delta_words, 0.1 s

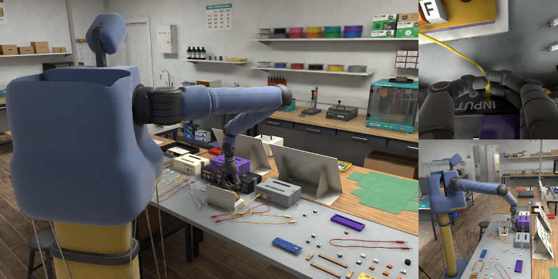R 116 860 1788, 4 100 4, -66 0 75, 0, tips 0 -12 159, 15 3 159, -15 13 161. Base. Camera 890, 0 30 95, 100 1 0

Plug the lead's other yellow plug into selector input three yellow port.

R right 0 tipaway 0t500507495i500500497m500492495 B500500500
